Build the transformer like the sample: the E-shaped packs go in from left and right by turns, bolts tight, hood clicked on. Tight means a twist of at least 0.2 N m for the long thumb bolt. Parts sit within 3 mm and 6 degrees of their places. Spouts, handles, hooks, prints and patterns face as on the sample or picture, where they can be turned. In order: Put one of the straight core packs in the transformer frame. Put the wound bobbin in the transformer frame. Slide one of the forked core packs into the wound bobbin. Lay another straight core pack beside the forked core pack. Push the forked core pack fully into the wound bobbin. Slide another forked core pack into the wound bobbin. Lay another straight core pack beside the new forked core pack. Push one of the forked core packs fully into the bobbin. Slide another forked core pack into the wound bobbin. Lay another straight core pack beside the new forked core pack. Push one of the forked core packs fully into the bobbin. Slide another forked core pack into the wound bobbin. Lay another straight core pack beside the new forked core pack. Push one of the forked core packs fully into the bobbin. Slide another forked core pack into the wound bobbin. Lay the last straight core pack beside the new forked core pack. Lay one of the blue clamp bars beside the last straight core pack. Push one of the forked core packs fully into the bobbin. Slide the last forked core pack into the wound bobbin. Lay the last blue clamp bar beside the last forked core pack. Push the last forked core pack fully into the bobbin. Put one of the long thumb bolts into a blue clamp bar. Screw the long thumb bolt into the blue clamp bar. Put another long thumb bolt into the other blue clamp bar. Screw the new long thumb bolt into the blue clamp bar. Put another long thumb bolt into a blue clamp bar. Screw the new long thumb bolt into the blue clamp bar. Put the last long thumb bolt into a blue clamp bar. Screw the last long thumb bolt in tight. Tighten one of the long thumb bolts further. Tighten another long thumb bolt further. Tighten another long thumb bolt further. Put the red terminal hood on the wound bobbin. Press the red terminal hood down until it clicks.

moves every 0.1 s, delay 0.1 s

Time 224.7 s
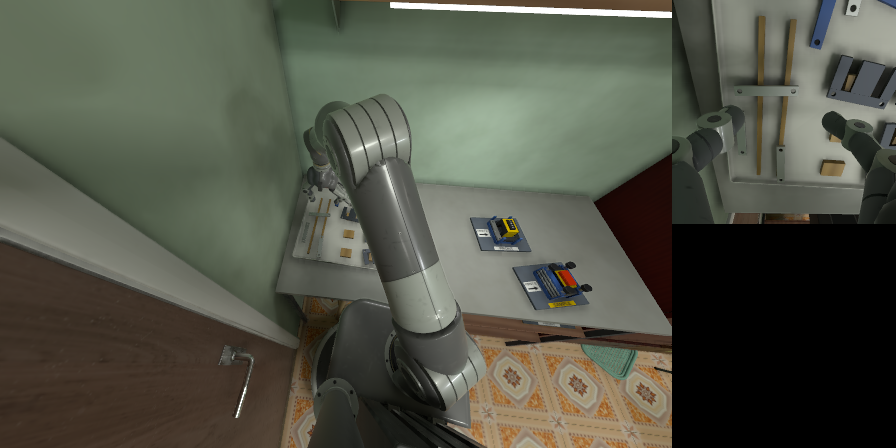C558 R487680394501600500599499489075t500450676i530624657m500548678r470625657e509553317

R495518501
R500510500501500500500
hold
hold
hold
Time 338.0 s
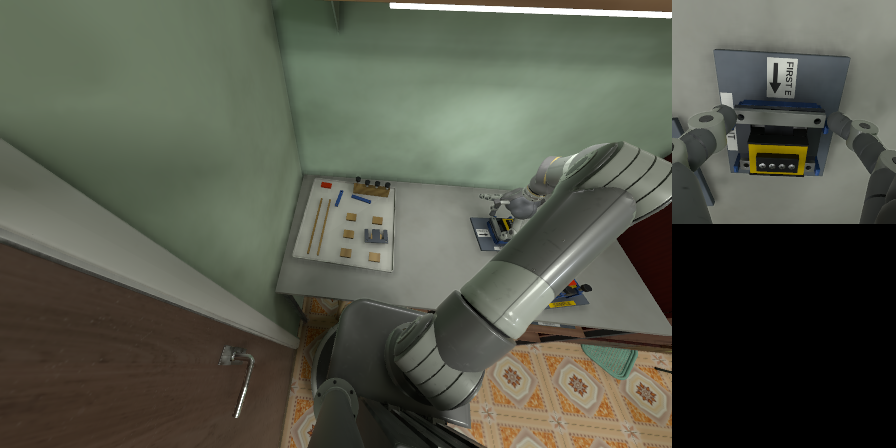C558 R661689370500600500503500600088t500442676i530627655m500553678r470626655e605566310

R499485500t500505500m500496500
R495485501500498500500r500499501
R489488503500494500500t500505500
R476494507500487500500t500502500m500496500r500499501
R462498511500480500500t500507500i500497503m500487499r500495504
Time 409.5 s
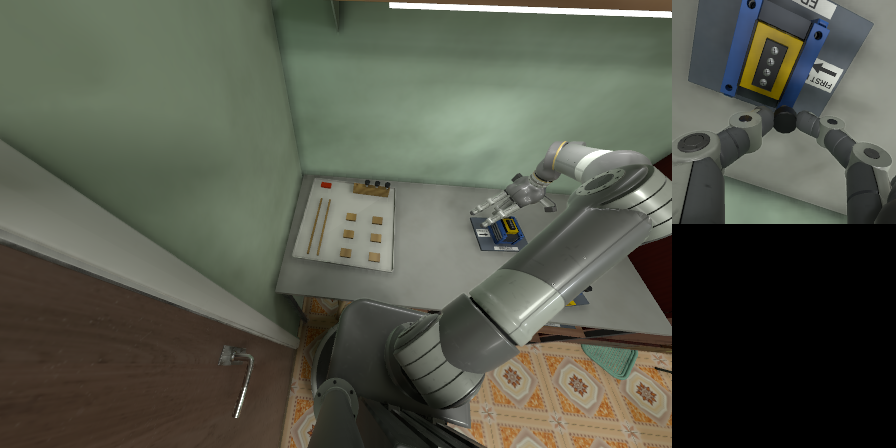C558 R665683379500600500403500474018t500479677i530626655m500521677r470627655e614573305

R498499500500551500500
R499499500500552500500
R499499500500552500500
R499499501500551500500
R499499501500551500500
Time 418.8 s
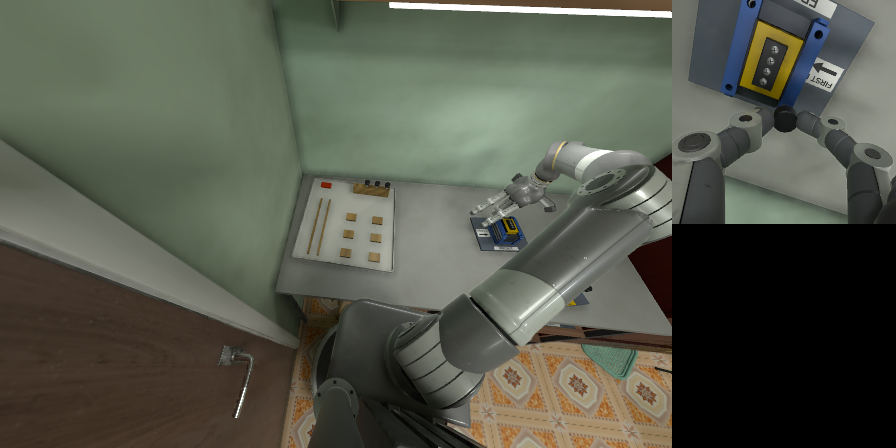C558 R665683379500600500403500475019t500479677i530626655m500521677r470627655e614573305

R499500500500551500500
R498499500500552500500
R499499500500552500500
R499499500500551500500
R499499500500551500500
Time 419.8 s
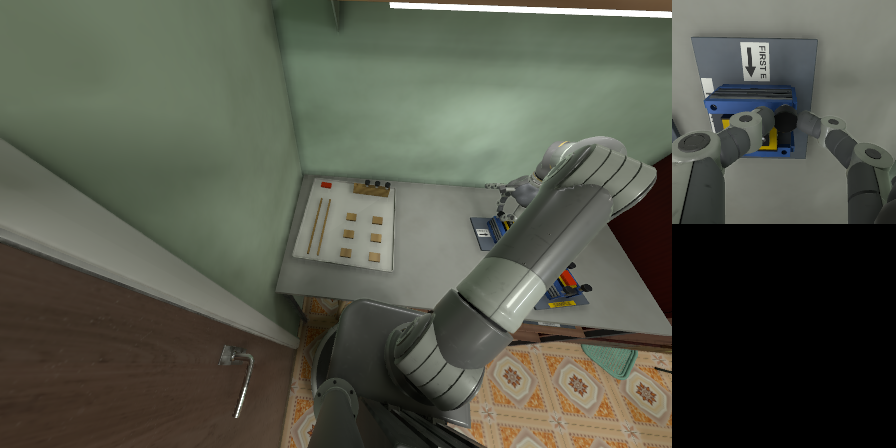C558 R665683379499600500517500599019t500479677i530626655m500522677r470627655e604571315

R501499500500554500500
R501499500500554500500
R501499500500553499500
R502499500500553499500
R502499499500553500500
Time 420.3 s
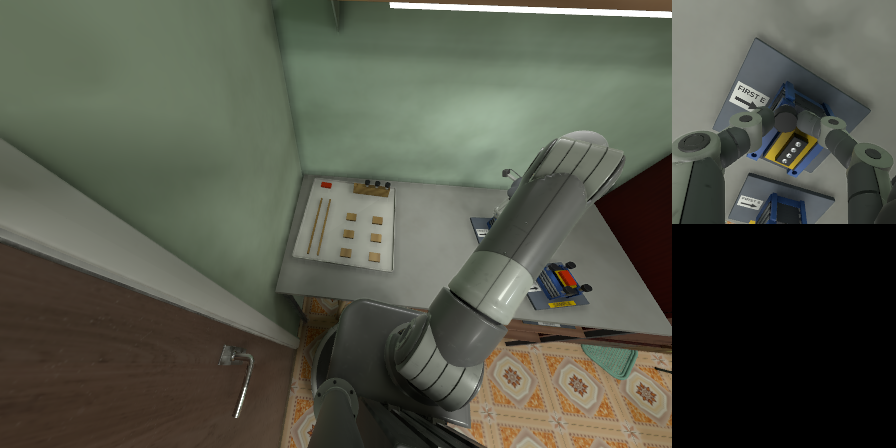C558 R665683379500600500594500535019t500479677i530626655m500522677r470627655e598571320

R502499499500554500500
R502499499499554500500
R501499498499554500500
R501499498500554500500
R501499498500553500500e491504508
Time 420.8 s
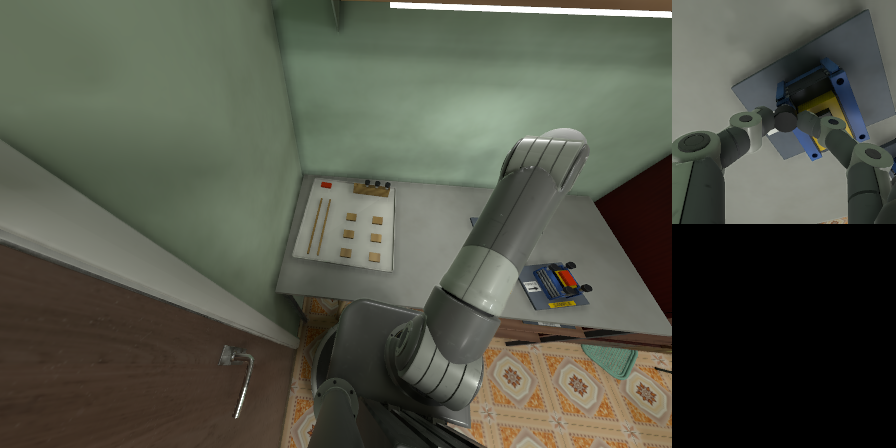C558 R665683379500600500577500436019t500479677i530626655m500522677r470626655e592574326

R501499498499553500500
R501499497499554500500
R500499497500554500500
R500499497500554500500
R500499498499554500500
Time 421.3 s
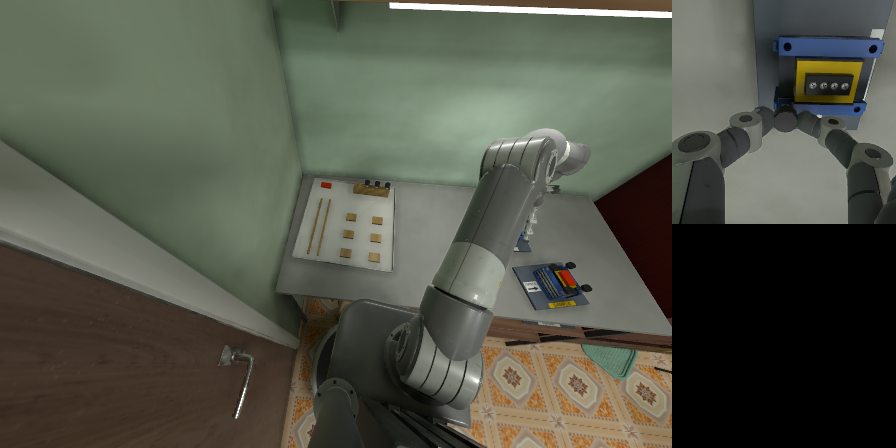C558 R665683379500600501484501401019t500479677i530626655m500521677r470626655e586578332

R500499498499554500500
R499499498500553500500
R499499498500547500500
R499498499500526500500
R499499499500507500500
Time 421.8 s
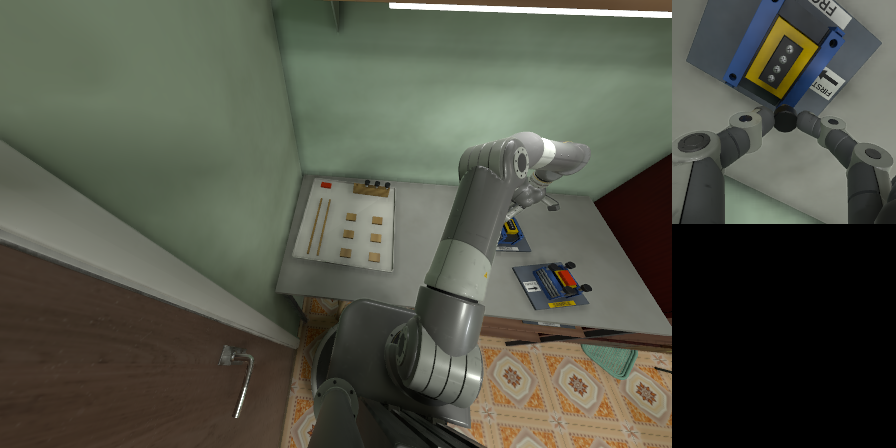C558 R665683379500600500410500456019t500479677i530626655m500521677r470626655e580584338

hold
hold
Rt500485500m500511500
Rt500481498m500511499
Rt500483497
Rt500488498m500507500
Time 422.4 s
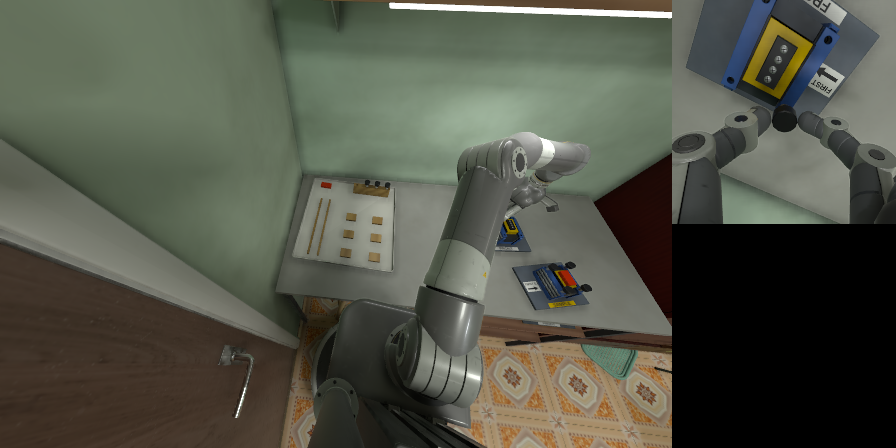C558 R665683379500600500410500457032t500472676i530626655m500527676r470627655e580585338

Rt500500501m500500501
Rt500505502m500497502
Rt500507501
hold
Rt500503500
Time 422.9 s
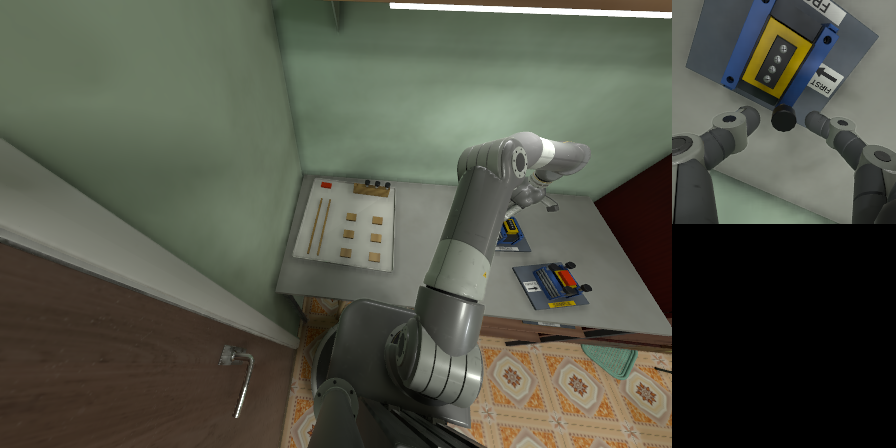C558 R665683379500600500410500457041t500466676i530626655m500530678r470627655e580584338

Rt500502500
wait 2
R500498500500477500500
R500497500500454500500
R500497499500447500500
R500499500500446500500
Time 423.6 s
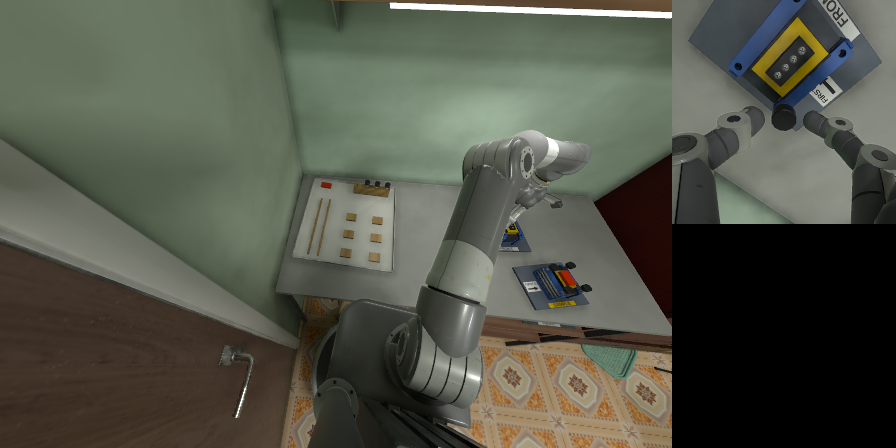C558 R665682379500600500430500429037t500469676i530626655m500529678r470626655e582582336

R500500500500446500500
R500500500500447500500
R500499500500447500500
R500499500500447500500
R500499500500446500500
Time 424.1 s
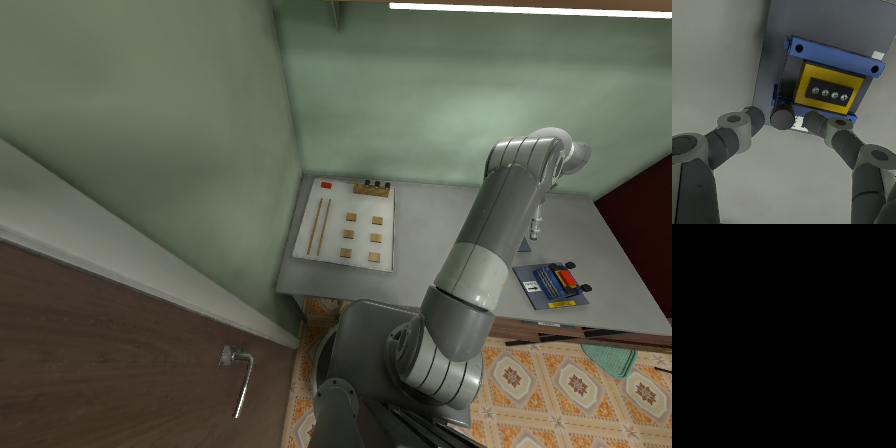C558 R665682379500600500527500404037t500469676i530626655m500529678r470627655e588576330

R499500499500446500500
R500500500500447500500
R500500500500447501500
R500500500500447501500
R500500500500447500500
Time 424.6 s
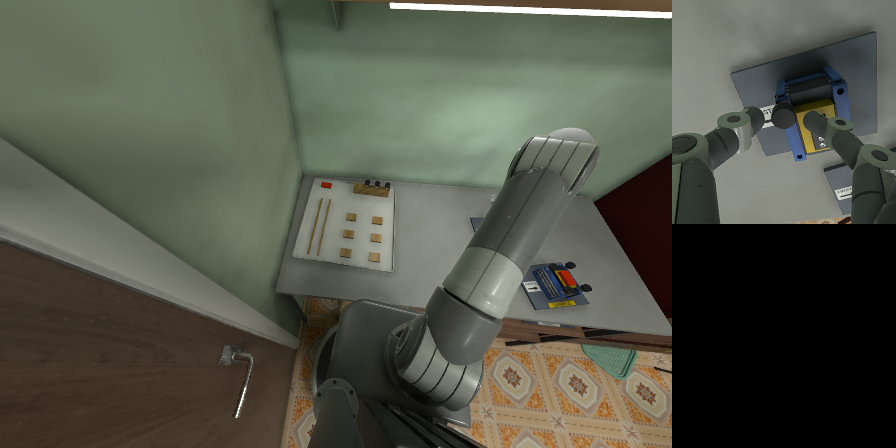C558 R665682379500600500597500475037t500469676i530626655m500529678r470627655e594572324

R500499500500447500500
R499500500500447500500
R500500499500446500500
R500500499500446501500
R500499500500447501500
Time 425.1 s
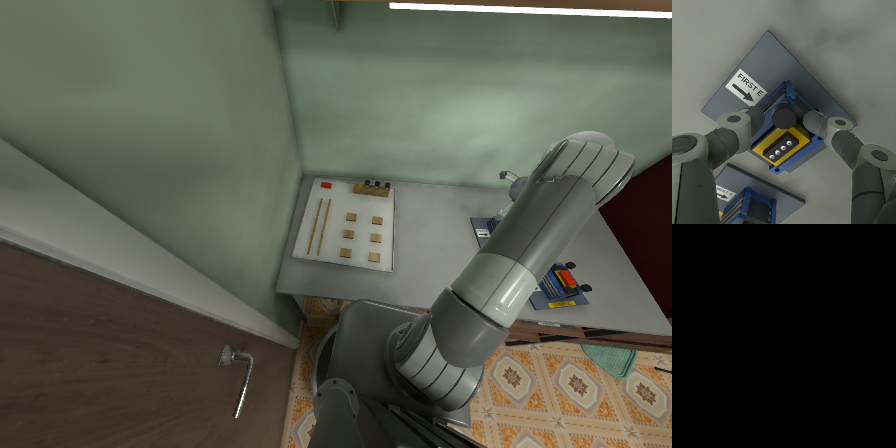C558 R665682379500600500570500572037t500469676i530626655m500529678r470626655e600570318

R500500500500447500500
R500500500500447500500
R500500500500447500500
R500500500500449500500
R500500500500450500500
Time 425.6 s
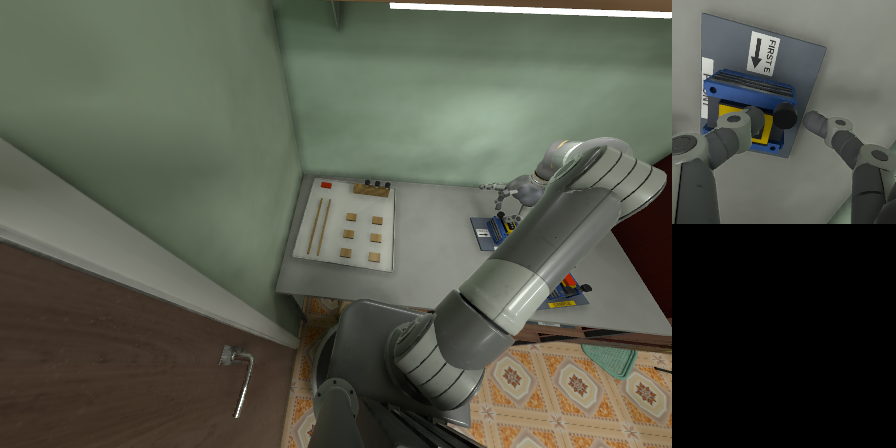C558 R665682379500600500474500596037t500469676i530626655m500529678r470626655e606570312

R500500500500449500500
R500500500500449500500
R500500500500449501500
R500501500500449501500
R500502500500449500500
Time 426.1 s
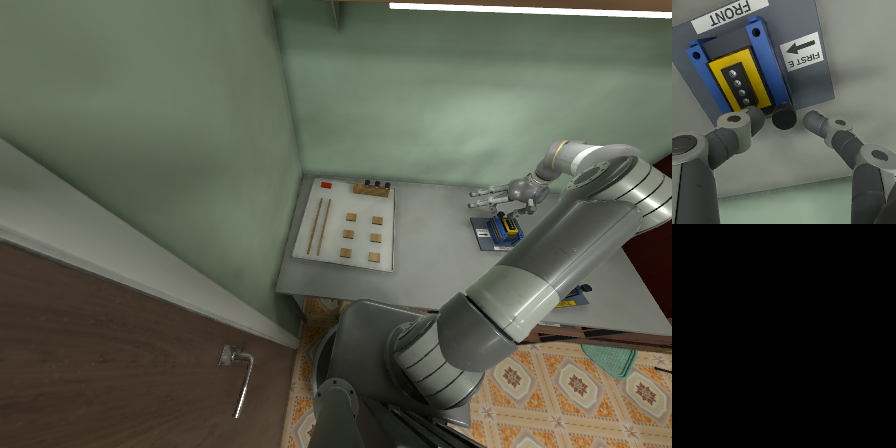C558 R665682379500600500405500530037t500469676i530626655m500529678r470627655e611571307

R500502500500456500500
R500501500500475500500
R500501500
hold
hold
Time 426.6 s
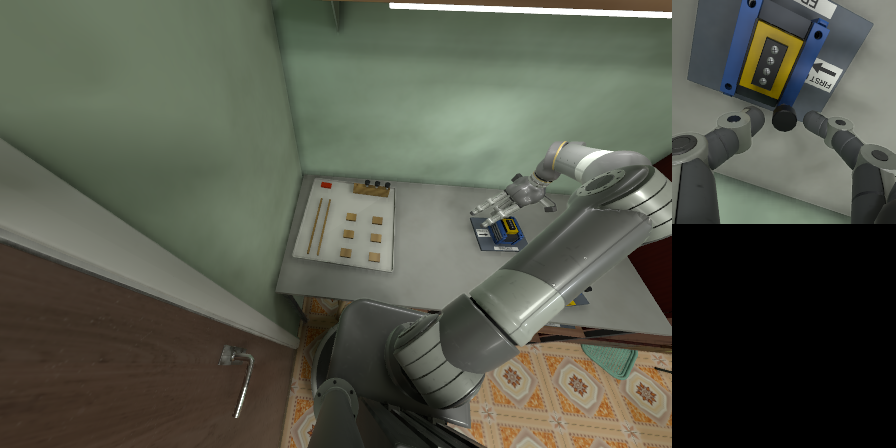C558 R665683379500600500405500469037t500469676i530626655m500529678r470626655e614573305

Rt500510500m500490501
Rm500480493
Rm500480493
Rm500480492
Rt500506500m500481492
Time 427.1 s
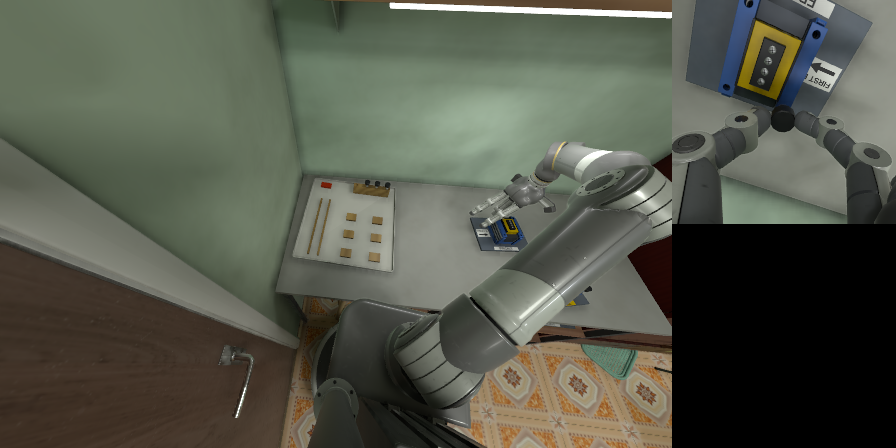C558 R665683379500600500405500470020t500476676i530626655m500519676r470626655e614573305

Rt500510499
Rt500513498
Rt500516496
Rt500517494
Rt500518492
hold
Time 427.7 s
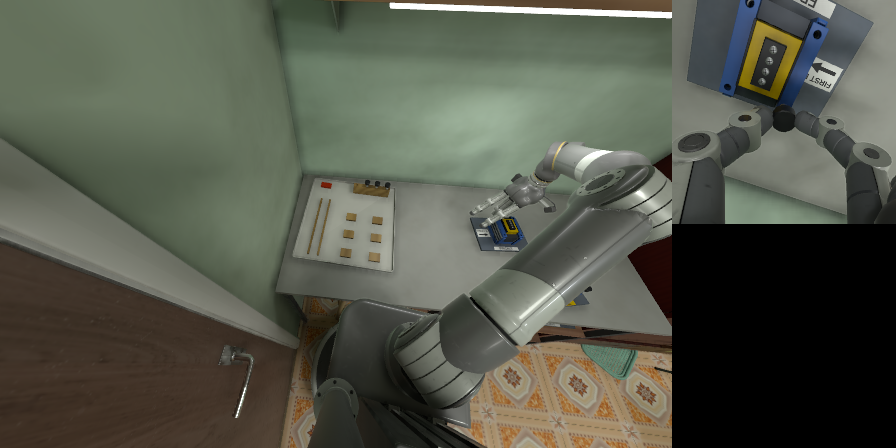C558 R665683379500600500405500470019t500478677i530626655m500520677r470626655e614573305

hold
R499499499500522500500
R499499499500544500500
R499499500500551500500
R499499500500552500500
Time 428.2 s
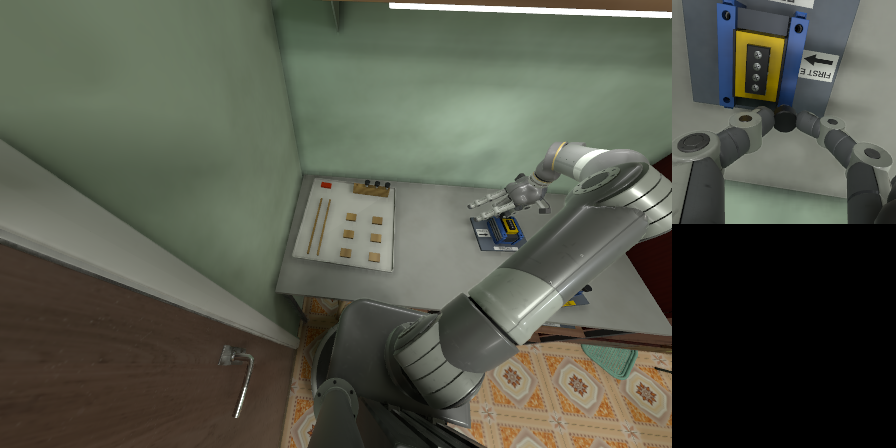C558 R665683379500600500400500502018t500479676i530626655m500521677r470626655e612572306

R499499500500552500500
R499499500500552500500
R499499500500551500500
R500499500500551500500
R500499500500551500500
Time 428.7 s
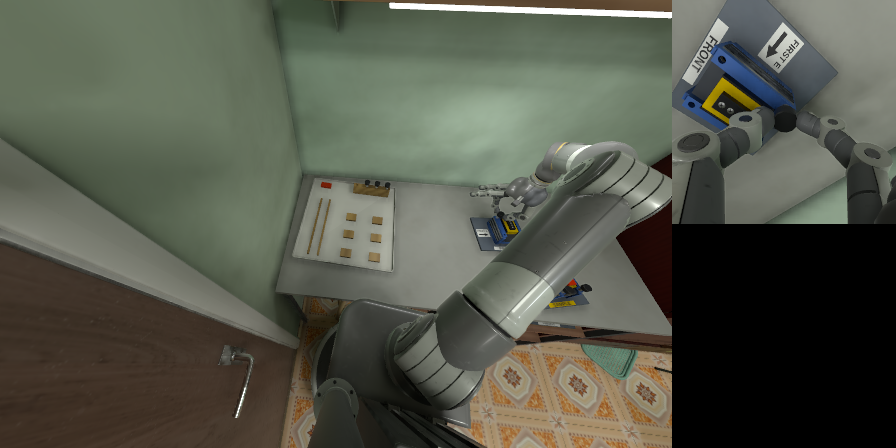C558 R665683379500600500449499586018t500479676i530626655m500521677r470626655e607571311

R500498500499552499500
R500498500499553500500
R500499500500554500500
R501499500500554499500
R501498500500553499500
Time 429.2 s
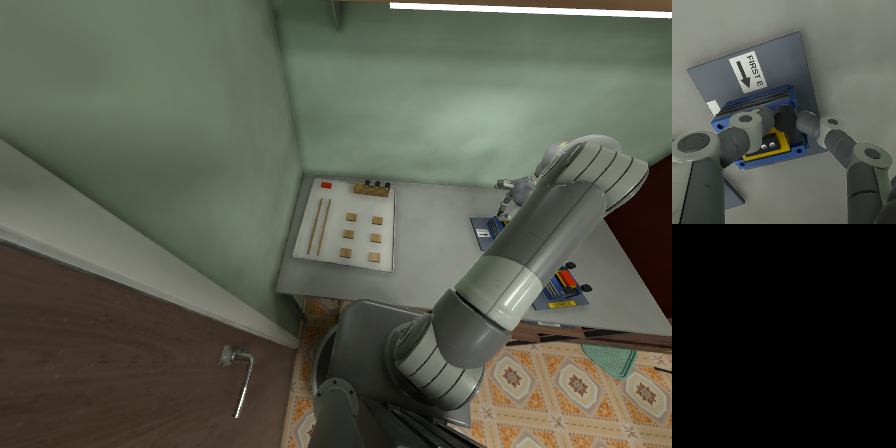C558 R665683379500600500547500588018t500479676i530626655m500521677r470626655e602571317

R501498499500553500500
R501499499500553500500
R501499499500554500500e492503508
R501498499500554500500
R501498499500553500500
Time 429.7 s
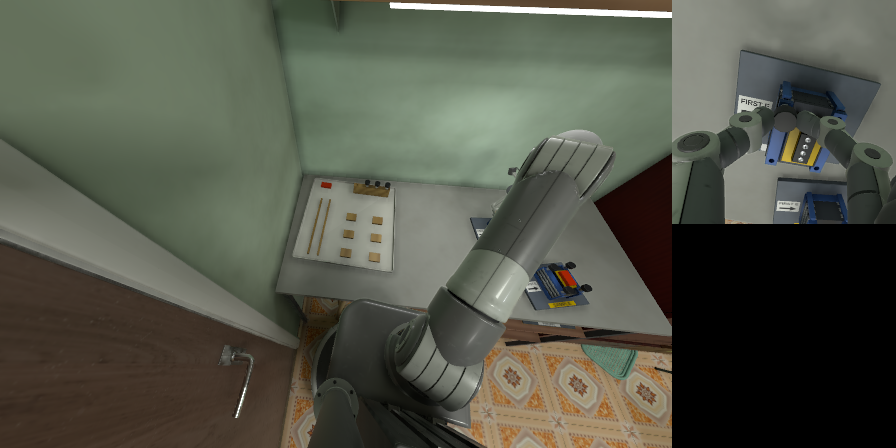C558 R665683379500600501600500504018t500479676i530626655m500521677r470626655e596571322

R501498498499553500500
R500498498499554500500
R500498498500554500500
R500498498500554500500
R500498498500553500500
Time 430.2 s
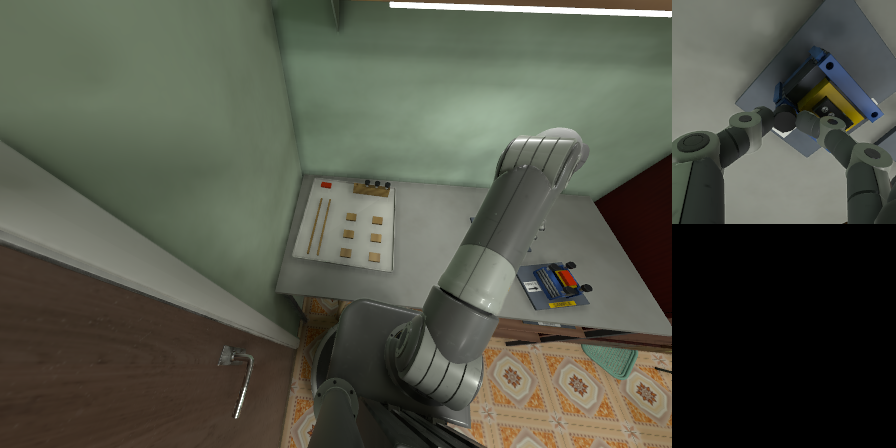C558 R665683379500600500553500415018t500479676i530626655m500521677r470626655e589575328

R500498498500553500500
R500498498500554500500
R499498498500554500500
R499498498500553500500
R499498498500553500500
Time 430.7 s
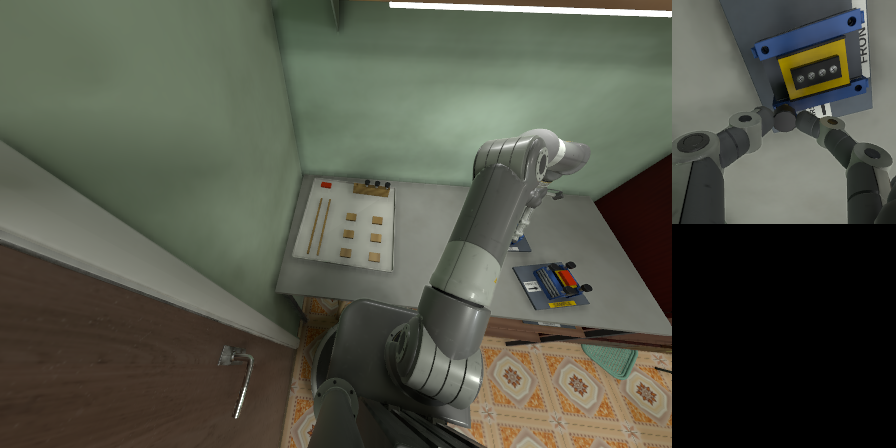C558 R665683379500600500453500412018t500479676i530626655m500521677r470626655e583580335

R499498499500547500500
R499498499500526500500
hold
hold
R499498499500500500500t500494500m500491497
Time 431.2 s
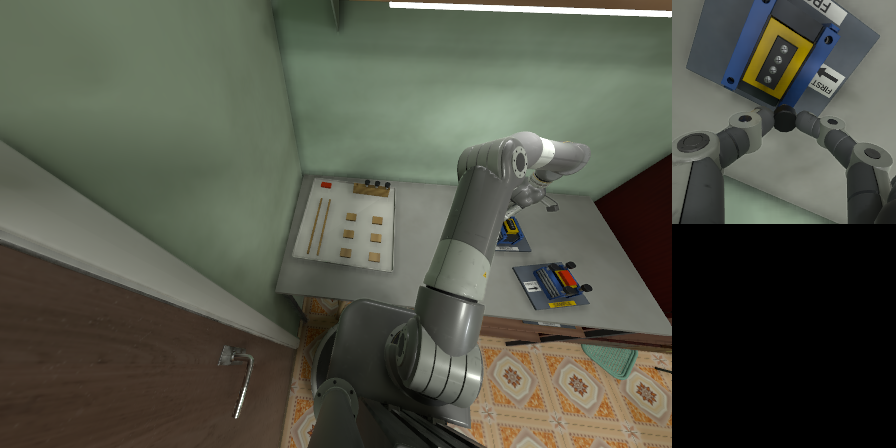C558 R665683379500600500409500458018t500479676i530626655m500521677r470626655e580584338

Rt500480499m500512500
Rt500483498m500511499
Rt500482497m500510498
Rt500497499m500505500
Rt500504501m500500502
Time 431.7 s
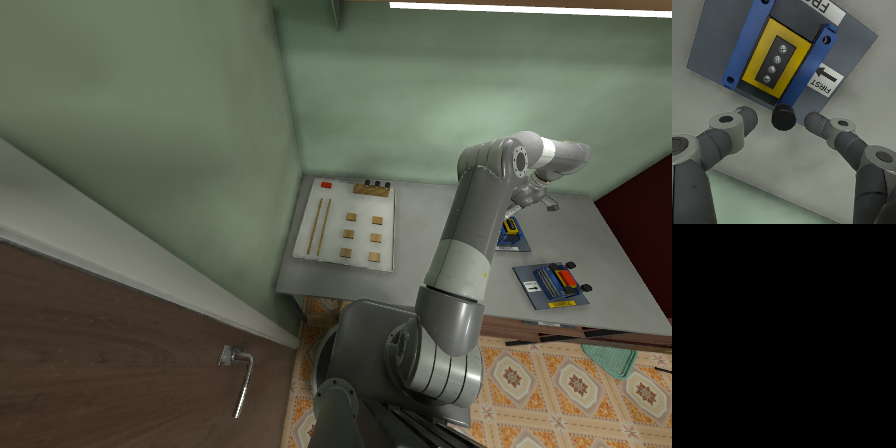C558 R665683379500600500409500458046t500461675i530626655m500530675r470626655e580584338

Rt500508502m500498503
Rt500507501
hold
hold
hold
Rt500501500
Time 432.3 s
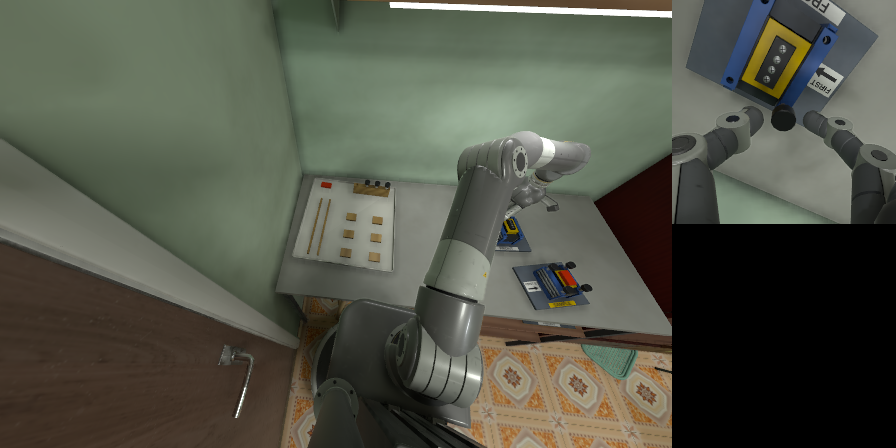C558 R665683379500600500409500458037t500468676i530626655m500529678r470626655e580584338

R500498500i500498502r500498502
R500491500t500504499i500497503m500493498r500497502
R500484500t500502500i500499501m500498500r500498501
R498482501500499500500t500505499i500497502m500492498r500498501
R494485502500497500500t500501500i500500499m500502501r500501499
R482492506499493501500i500501499
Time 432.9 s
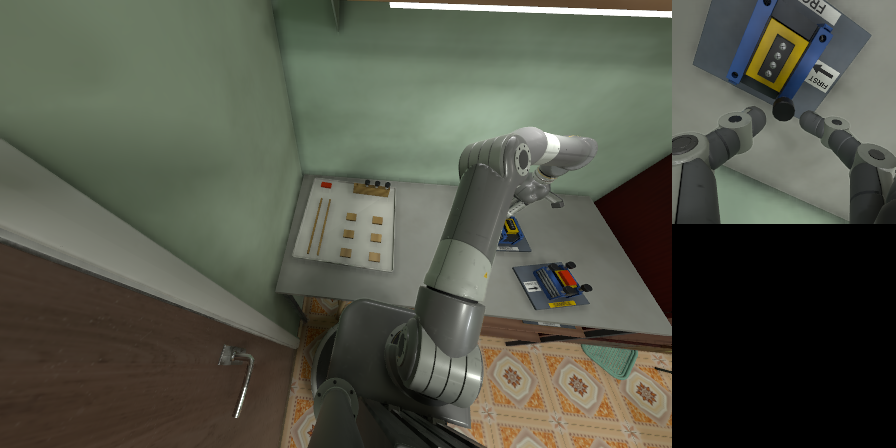C558 R665677379500600500410501457031t500471676i530624658m500525677r470623658e579581337

R470497511499488501500
R456499516500482500500
R446500520500478500500
R440500521499476500500
R440500522499476501500
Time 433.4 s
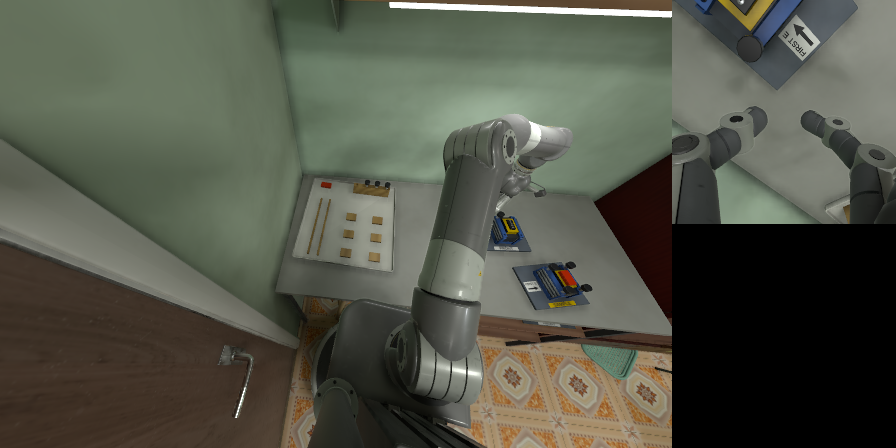C558 R646675386500600500425500434032t500472675i530625656m500527678r470624657e566573338

R440500522499476501500
R441499521499476500500
R441499521499476501500
R441500522499476501500
R441501522499476501500
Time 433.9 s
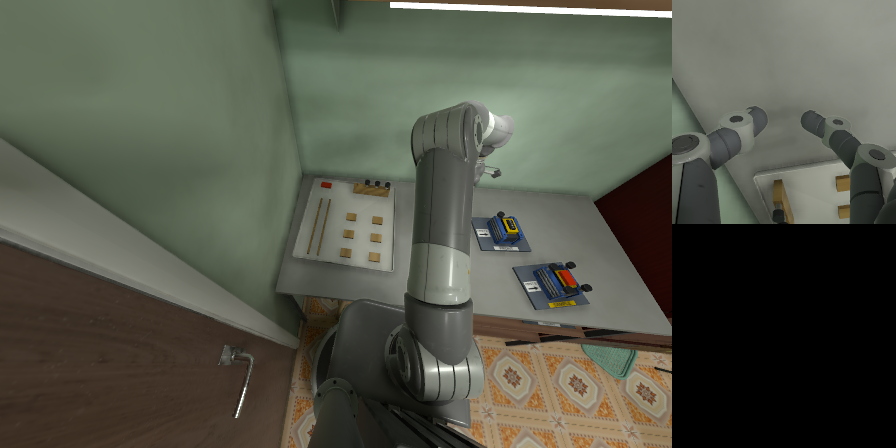C558 R613675398500600499463499407032t500472675i530625656m500527678r470624657e548566336

R440500522499476500500
R440499522500476500500
R440500522500476501500
R441500521499476500500
R442500521499477500500
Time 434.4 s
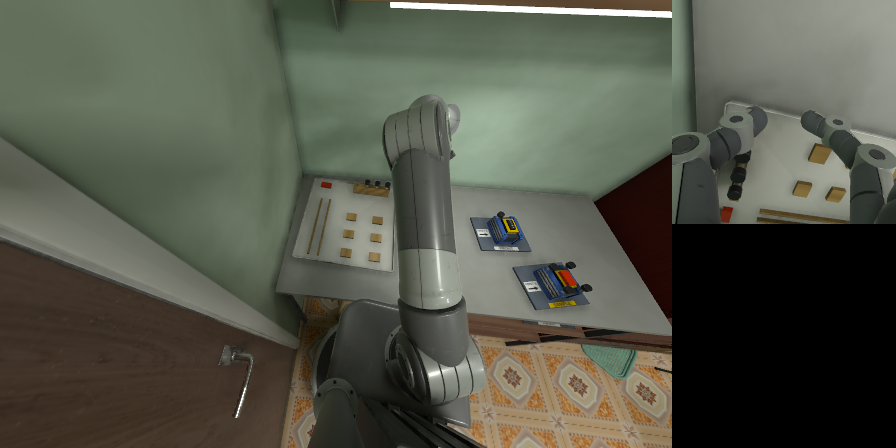C558 R579675411500600498510497401032t500472675i530625656m500527678r470624657e534565335

R440500522500476501500
R442500521500476500500
R446500519500478500500
R452500517500481500500
R466500513500487500500
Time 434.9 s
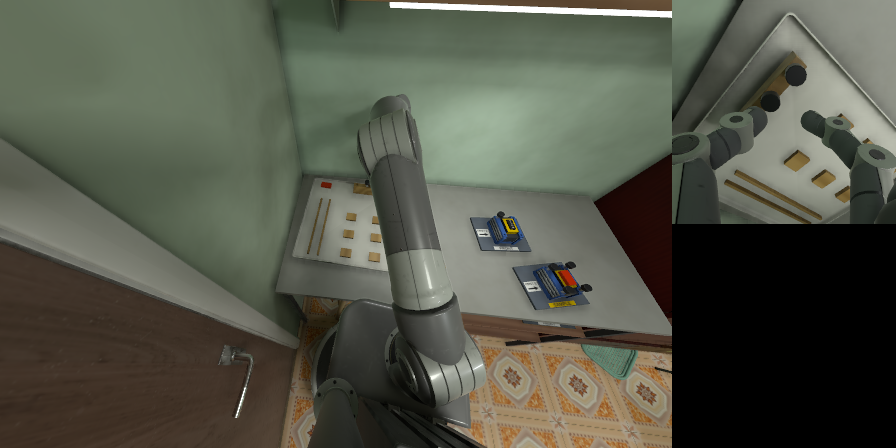C558 R547675422502600497553496415032t500472675i530625656m500527678r470624657e523569335

R480500507500492501500
R491500503
hold
hold
R501500500500500500500
